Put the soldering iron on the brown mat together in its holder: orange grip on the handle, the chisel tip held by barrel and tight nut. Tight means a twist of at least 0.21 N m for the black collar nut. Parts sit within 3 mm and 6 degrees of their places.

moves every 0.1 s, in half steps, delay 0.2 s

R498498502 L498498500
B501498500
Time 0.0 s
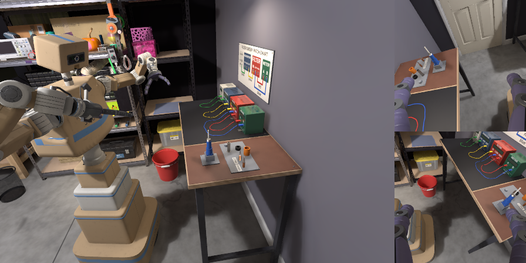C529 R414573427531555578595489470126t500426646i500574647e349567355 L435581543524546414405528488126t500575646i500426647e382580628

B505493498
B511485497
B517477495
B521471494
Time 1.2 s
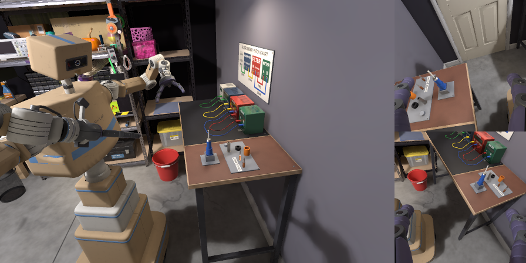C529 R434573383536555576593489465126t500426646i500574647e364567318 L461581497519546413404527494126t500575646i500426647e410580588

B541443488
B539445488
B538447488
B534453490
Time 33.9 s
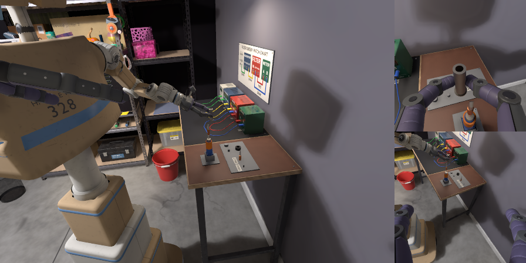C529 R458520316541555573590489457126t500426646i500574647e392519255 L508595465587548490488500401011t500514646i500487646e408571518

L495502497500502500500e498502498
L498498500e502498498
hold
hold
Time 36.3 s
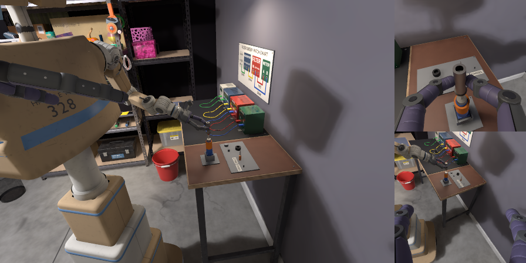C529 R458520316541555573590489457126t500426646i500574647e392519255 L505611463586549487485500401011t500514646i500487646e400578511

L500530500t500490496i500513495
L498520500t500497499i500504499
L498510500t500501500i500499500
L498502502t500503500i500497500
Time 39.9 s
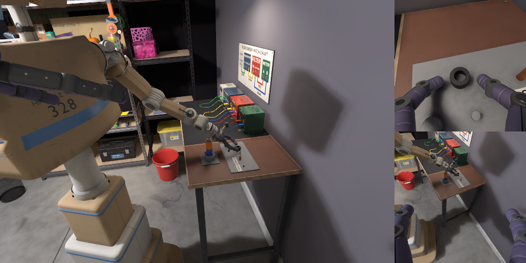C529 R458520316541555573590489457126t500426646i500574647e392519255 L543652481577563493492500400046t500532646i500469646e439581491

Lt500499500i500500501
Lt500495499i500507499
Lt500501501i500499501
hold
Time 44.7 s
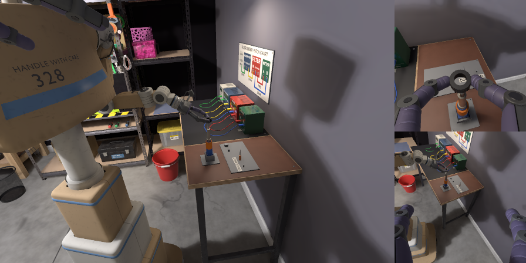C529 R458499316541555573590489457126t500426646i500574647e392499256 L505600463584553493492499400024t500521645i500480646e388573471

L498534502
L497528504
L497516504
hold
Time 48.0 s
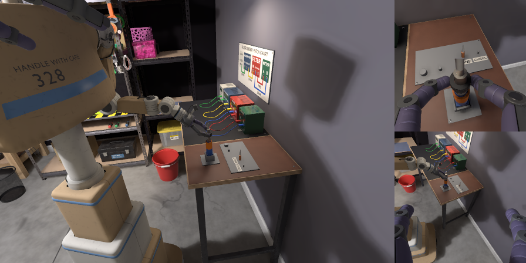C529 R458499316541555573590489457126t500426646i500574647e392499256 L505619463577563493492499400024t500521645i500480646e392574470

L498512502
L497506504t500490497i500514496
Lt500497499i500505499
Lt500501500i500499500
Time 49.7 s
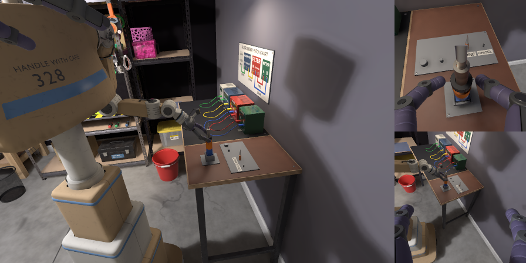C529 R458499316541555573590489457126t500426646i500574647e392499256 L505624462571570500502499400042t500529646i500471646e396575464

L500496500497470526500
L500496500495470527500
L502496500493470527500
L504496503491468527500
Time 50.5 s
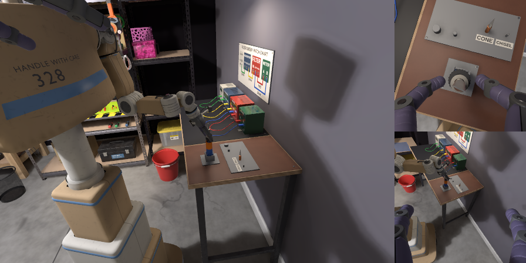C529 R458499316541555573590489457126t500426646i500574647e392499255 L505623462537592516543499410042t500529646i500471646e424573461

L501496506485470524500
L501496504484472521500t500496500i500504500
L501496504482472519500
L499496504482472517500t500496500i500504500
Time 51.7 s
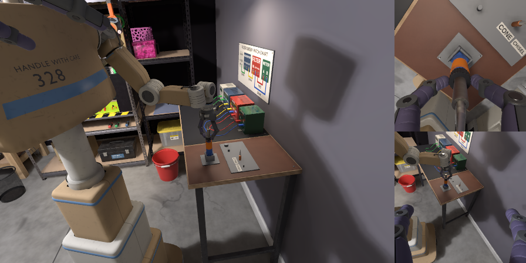C529 R458499316541555573590489457126t500426646i500574647e392499255 L506623462501600500579499439027t500522646i500478647e446562461

hold
L497496504i500523491
L497496505
hold
hold
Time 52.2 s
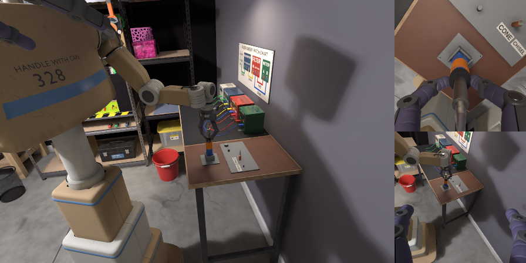C529 R458499316541555573590489457126t500426646i500574647e392499255 L506623462501600500579499439024t500520645i500480646e446562461

hold
L498496502500544500500
L498496502500590500500
L497496504500610500500
L497496504500610500500
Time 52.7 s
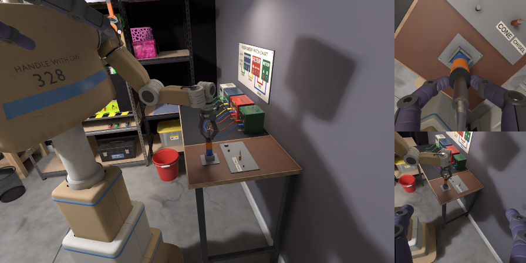C529 R458499316541555573590489457126t500426646i500574647e392499255 L506623462501600500571499430024t500520645i500480646e446563462

L498496502500612500500
L498498502500610500500
L498498502498608500500
L497498504498612500500
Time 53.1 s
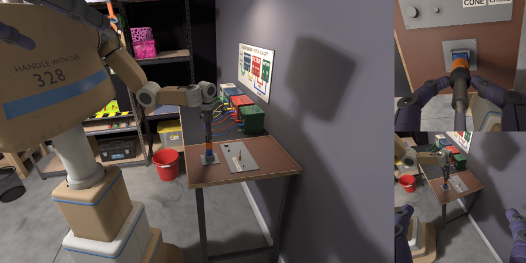C529 R458499316541555573590489457126t500426646i500574647e392499255 L506623462500600500498500400024t500520645i500480646e442565464

L500496502498610500500
L498496502498612500500
L498496502498608500500
L497496504500608498500
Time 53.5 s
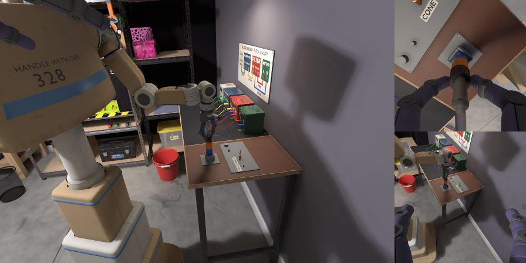C529 R458499316541555573590489457126t500426646i500574647e392499255 L506623462499600500426499433024t500520645i500480646e439567464

L500498502500608498500
L498498502500610500500
L498496502500610502500
L498496502500610500500
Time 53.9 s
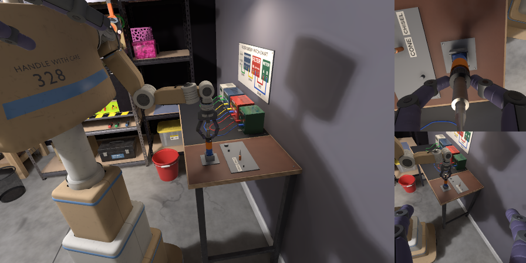C529 R458499316541555573590489457126t500426646i500574647e392499255 L506623462500600500400500507024t500520645i500480646e438567464

L500498502498610500500
L498498502498610500500
L498496502500610500500
L497496504500610500500
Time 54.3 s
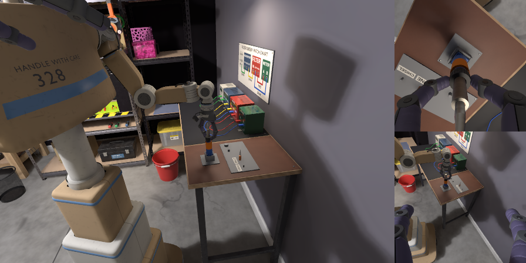C529 R458499316541555573590489457126t500426646i500574647e392499255 L506623462500600500437500578024t500520645i500480646e438567463

L497496504500612500500
L498498502500608500500
L498498502500608500500
L498496502500610502500
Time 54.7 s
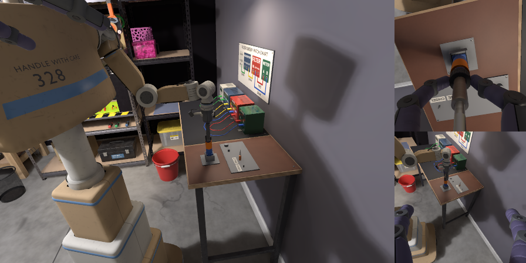C529 R458499316541555573590489457126t500426646i500574647e392499255 L506623462500600500514500599024t500520645i500480646e440566463

L498496502500610500500
L498498502500608500500
L497496504500610500500
L497496504500610502500e516488509
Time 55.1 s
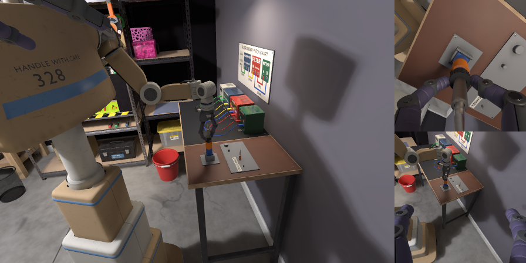C529 R458499316541555573590489457126t500426646i500574647e392499255 L506623462500600501581499559024t500520645i500480646e444564465

L498496502500610502500e507494504
L498496502500610500500e509494506
L497496504498612500500e514490511
L497496504498602500500t500488496i500517494
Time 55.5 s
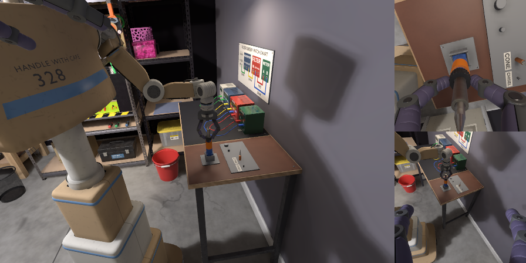C529 R458499316541555573590489457126t500426646i500574647e392499255 L506623462500600500600500492024t500520645i500480646e447562466

L498496502500566500500t500496499i500506499
L498496502500526500500t500501500i500499500
Lt500503500i500497500
L496496501500492500500t500505500i500495500
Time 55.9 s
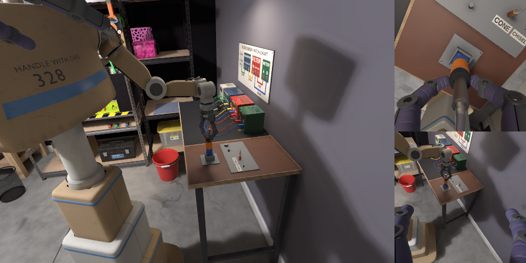C529 R458499316541555573590489457126t500426646i500574647e392499255 L506623462500600500565500424025t500521646i500479646e450560469

L498498502500452500500t500506500i500494500
L498498502500412500500i500496500
L495496503500390500500e473522480
L496496501500388500500
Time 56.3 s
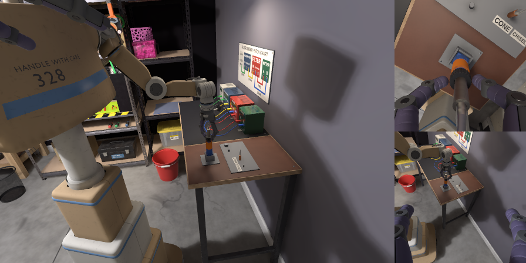C529 R458499316541555573590489457126t500426646i500574647e392499255 L506623462500600500573500432035t500526646i500475646e449560468

L496498501500388500500
L498498502500388498500
L498498502500390498500
L498498502500388500500
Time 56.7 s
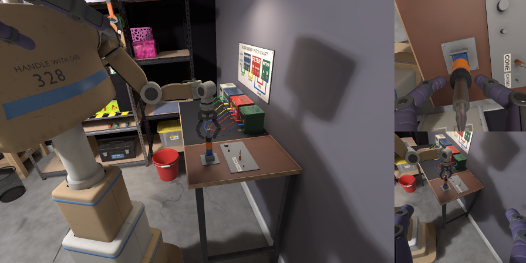C529 R458499316541555573590489457126t500426646i500574647e392499255 L506623462500600500600500507039t500528646i500473646e444564464

L500496502500386500500
L499498504502388500500
L497498504502390500500
L498498502500390500500
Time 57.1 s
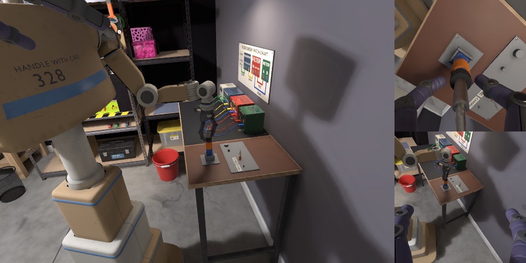C529 R458499316541555573590489457126t500426646i500574647e392499255 L506623462500600500562500579039t500529646i500473646e440566463

L498498502500390498500
L498498502500388498500
L497498504500388500500
L500498502500388500500
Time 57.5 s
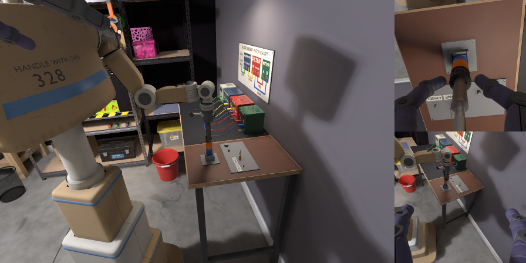C529 R458499316541555573590489457126t500426646i500574647e392499255 L506623462500600500485499599039t500529646i500473646e438567463

L500498502500388500500
L500498502500388500500
L497498504500386500500
L497496504500388500500
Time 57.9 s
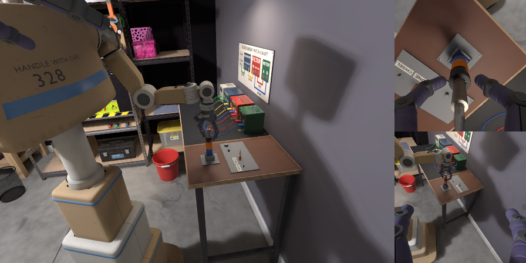C529 R458499316541555573590489457126t500426646i500574647e392499255 L506623462499600500418499557039t500529646i500473646e438567464

L497496504500390500500
L498498502500390500500
L498498502500388500500
L500498502500388500500
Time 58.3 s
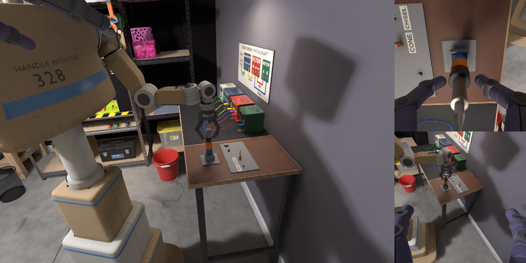C529 R458499316541555573590489457126t500426646i500574647e392499255 L506623462499600499403499477039t500529646i500473646e439567464

L500498502500388500500e524484491
L498498502502390500500
L498498502502388500500
L497498504500388500500
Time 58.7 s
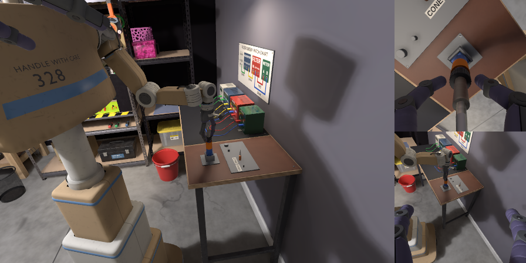C529 R458499316541555573590489457126t500426646i500574647e392499255 L506623462500600499451499413039t500529646i500473646e442565463

L498496502500388500500e521486486
L496496501500394500500t500496500i500504500e512492492
L497498504500422500500e505498497
L497498504500450500500t500496500i500504500
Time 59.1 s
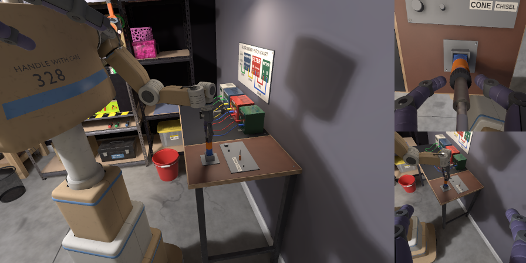C529 R458499316541555573590489457126t500426646i500574647e392499255 L506623462500600500531499405039t500529646i500473646e446562461

L497498504500476500500t500496500i500504500
Lt500496500i500504500
Lt500496500i500504500
Lt500501500i500500501
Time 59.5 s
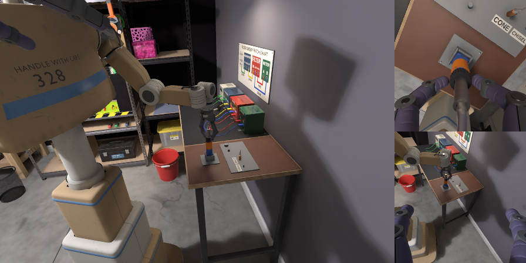C529 R458499316541555573590489457126t500426646i500574647e392499255 L506623462501600500567499426030t500524646i500477646e447562461

L498496502500508500500t500495498i500509497
L497496504500544500500t500488496i500518494
L497498504500584500500t500483494i500524490
L497498504500604500500i500522491
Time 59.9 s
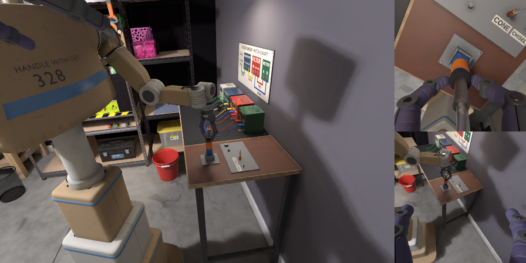C529 R458499316541555573590489457126t500426646i500574647e392499255 L506623462501600500566500425027t500523646i500479647e447562461

L498496502500606500500t500483494i500523491
L498498502500608500500
L498498502498608500500
L498498502498608500500t500484494i500523490
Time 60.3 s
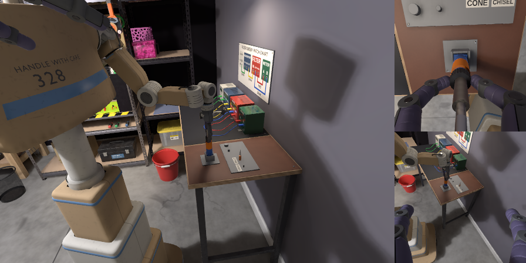C529 R458499316541555573590489457126t500426646i500574647e392499255 L506623462500600500503500400024t500521646i500480646e443564463

L498498502498608500500
L497498504500606500500
L497498504500606500500
L498498502498608500500
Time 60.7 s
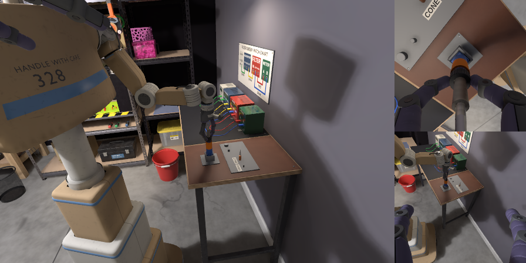C529 R458499316541555573590489457126t500426646i500574647e392499255 L506623462500600500430500428024t500520645i500480646e440566464

L498498502498606500500
L498498502500606500500
L497498504500606500500
L498498502500608500500
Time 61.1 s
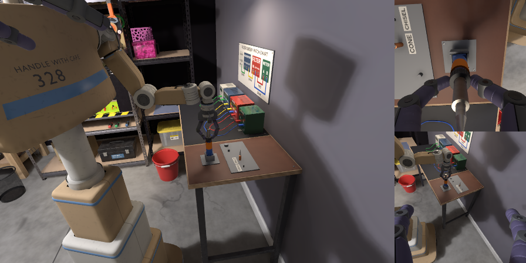C529 R458499316541555573590489457126t500426646i500574647e392499255 L506623462500600500401500489024t500520645i500480646e438567464

L498498502498606500500
L498496502498606500500
L498496502500608500500
L500498502500608500500
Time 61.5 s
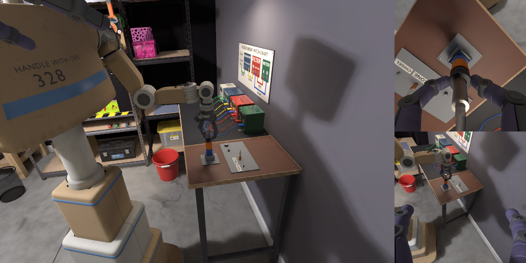C529 R458499316541555573590489457126t500426646i500574647e392499255 L506623462500600500428500570024t500521645i500480646e438568464

L499498504500608500500
L497498504500608500500
L498498502500608500500
L498498502500608500500
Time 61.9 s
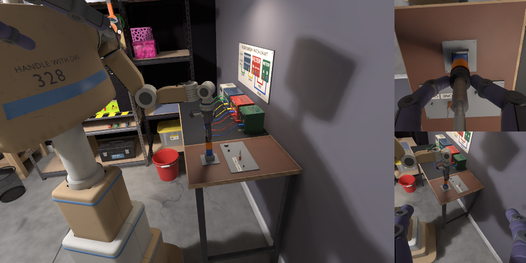C529 R458499316541555573590489457126t500426646i500574647e392499255 L506623462500600500489500599024t500521646i500480646e439567463

L497496504500606500500
L497496504500608500500
L498498502500606500500
L498498502500606500500
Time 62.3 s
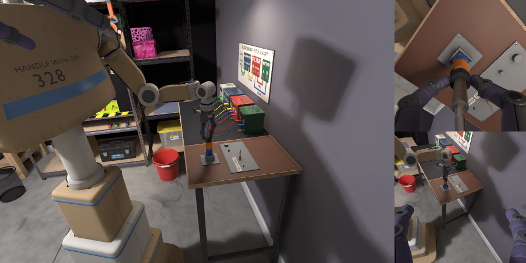C529 R458499316541555573590489457126t500426646i500574647e392499255 L506623462500600501571499571024t500521646i500480646e442565464

L497496504500608500500
L497496504500606502500e518486512
L498498502500608502500e513490509
L498498502500608500500
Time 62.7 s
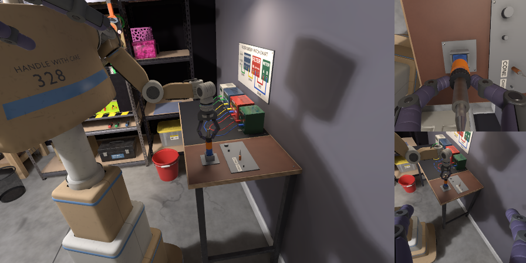C529 R458499316541555573590489457126t500426646i500574647e392499255 L506624462501600501600499500024t500521646i500480646e447562467

L497496504500598500500t500488496i500518493e521484518
L497496504500564500500t500496499i500506498
L497496504498524500500t500501500i500499500
Lt500503500i500497500
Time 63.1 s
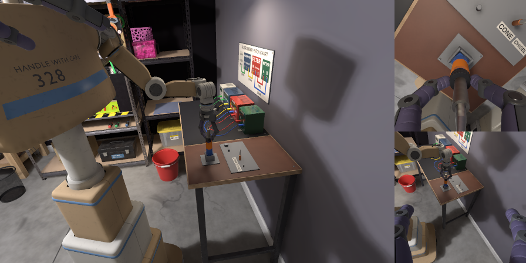C529 R458499316541555573590489457126t500426646i500574647e392499255 L506624462500600500571500430024t500521646i500480646e450560469

L496498501500492500500t500505500i500495500
L498498502500452500500t500506500i500493500
L498496502500410500500i500495500
L496496501500392500500t500502500
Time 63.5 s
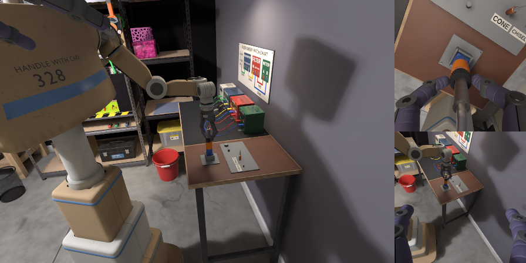C529 R458499316541555573590489457126t500426646i500574647e392499255 L506624463501600500564499423029t500524646i500478646e450559470

L496496501500390500500
L496498501500388500500
L498498502500390500500
L498498502500388500500
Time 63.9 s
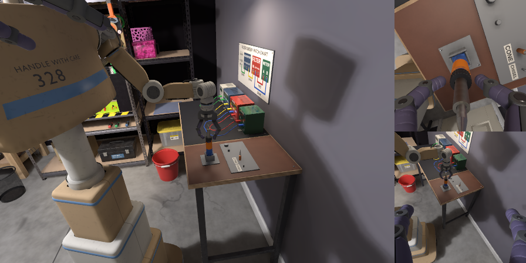C529 R458499316541555573590489457126t500426646i500574647e392499255 L506623463500600500599500487040t500529646i500472646e446563466

L500496502502388498500
L498498502502386498500
L498498502500388500500
L498498502500388500500
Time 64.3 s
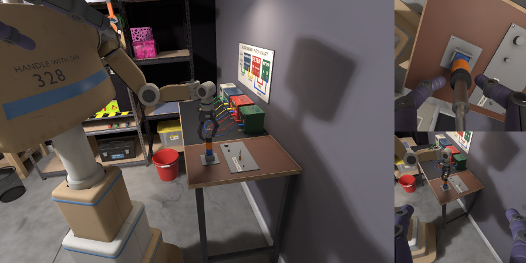C529 R458499316541555573590489457126t500426646i500574647e392499255 L506623462500600500578500563040t500529646i500472646e442565464

L500498502500388500500
L499498504500386498500
L497498504500388498500
L497498504500388500500
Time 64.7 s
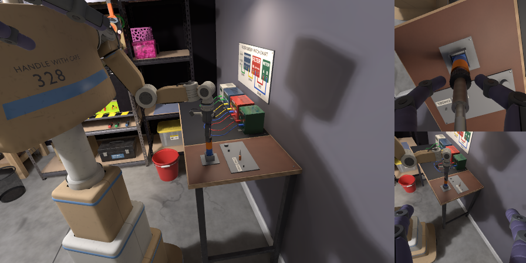C529 R458499316541555573590489457126t500426646i500574647e392499255 L506623462499600500506500600040t500529646i500472646e439567463

L498498502500388500500
L498498502500388500500
L498498502500388500500
L500498502500388500500
